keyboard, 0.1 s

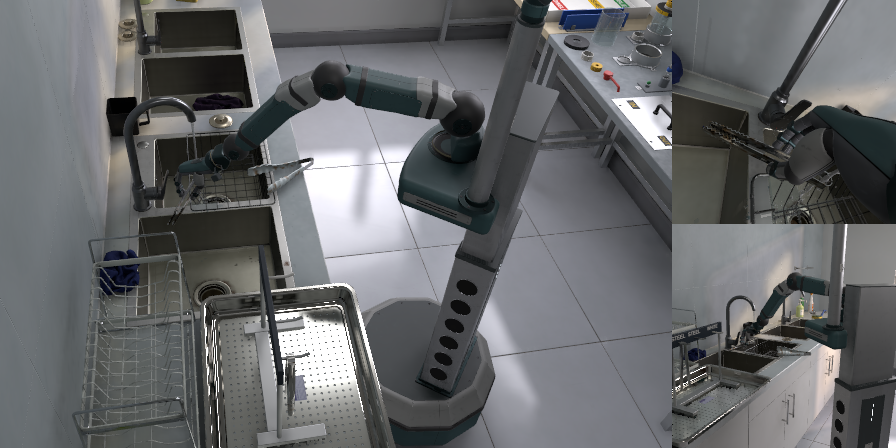R -356 1321 1411, -21 97 -15, -93 -15 35, 19, tips 16 27 125, 24 60 126, 7 62 126. Base. Camera 1376, 5 71 70, 100 -7 0

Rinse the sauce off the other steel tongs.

> a2 w1 j2 x15
